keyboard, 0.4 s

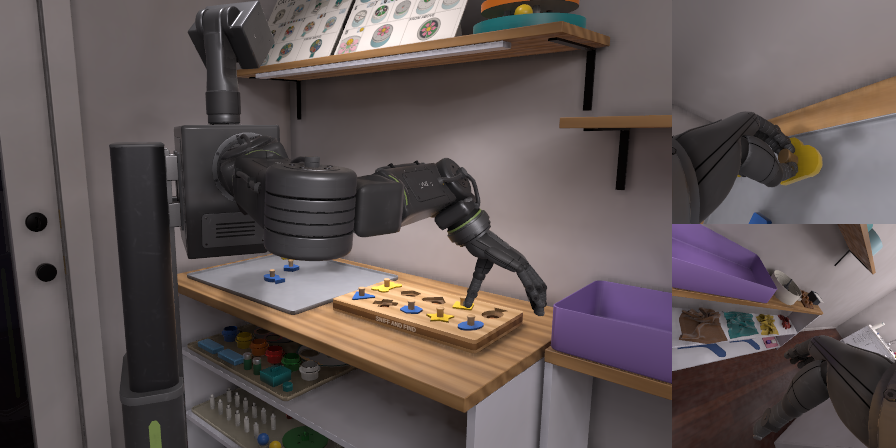R 249 262 763, 0 100 0, 98 0 -21, 81, tips 13 -10 103, 18 89 104, 3 90 105, -11 90 102, -24 88 86. L -20 398 1761, 0 100 0, -22 0 -98, 9, tips 13 -28 104, 20 -49 105, 6 -50 105, -8 -34 52, -17 -33 46. Base. Camera 480, 0 18 98, 100 1 0

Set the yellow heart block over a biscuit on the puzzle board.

L> d59 r16 s90 e31 x9 ring 0 0 -2 little 0 0 -1
